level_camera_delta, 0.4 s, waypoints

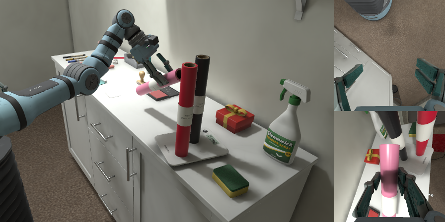R 16 355 879, 65 75 -12, -58 39 -71, 42. L -741 564 1058, 0 100 0, -99 0 15, 120. Camera 570, 2 49 87, 100 -5 0

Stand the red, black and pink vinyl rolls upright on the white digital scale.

R497454471473503480491 L500500500500500500500
